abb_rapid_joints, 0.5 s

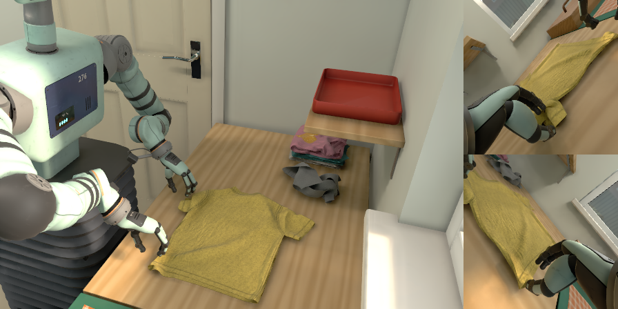R joints 85 56 -115 141 37 -94 147, 362 -141 60, 9 1 -100, 98 15 9, 31, tips 12 18 104, 18 61 105, 4 61 106. L joints 16 32 -51 140 28 -115 93, 331 97 53, 10 -1 -100, -99 12 -10, 31, tips 13 -17 104, 18 -61 105, 3 -62 105. Torso joints 228. Base. Camera 726 -720 723, -25 82 -52, 95 30 2
T_ROB_R: MoveAbsJ [85.2,55.6,-115.4,140.8,37.0,-93.9,147.0], vmax, fine, tool0;
T_ROB_R: g_MoveTo 30.6;
T_ROB_R: Set_thumb [12.3,17.8,104.3];
T_ROB_R: Set_index [18.1,61.0,105.2];
T_ROB_R: Set_middle [3.7,61.0,105.5];
T_ROB_L: MoveAbsJ [16.2,31.5,-51.4,139.9,28.2,-115.1,93.0], vmax, fine, tool0;
T_ROB_L: g_MoveTo 31.3;
T_ROB_L: Set_thumb [12.6,-17.4,104.0];
T_ROB_L: Set_index [17.6,-60.8,105.1];
T_ROB_L: Set_middle [3.1,-61.7,105.1];
Set_torso [228.1];
Set_base [0.0,0.0,0.0];

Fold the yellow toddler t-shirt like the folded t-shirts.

T_ROB_R: MoveAbsJ [80.4,51.4,-116.8,135.4,32.4,-94.7,149.8], vmax, fine, tool0;
T_ROB_R: g_MoveTo 31.1;
T_ROB_R: Set_thumb [12.5,17.5,104.4];
T_ROB_R: Set_index [18.0,60.8,105.2];
T_ROB_R: Set_middle [3.7,61.2,105.5];
T_ROB_L: MoveAbsJ [15.8,33.6,-55.5,135.5,21.3,-107.4,94.4], vmax, fine, tool0;
T_ROB_L: g_MoveTo 17.7;
T_ROB_L: Set_thumb [12.9,-23.4,103.6];
T_ROB_L: Set_index [17.6,-56.0,104.7];
T_ROB_L: Set_middle [3.1,-57.6,104.7];
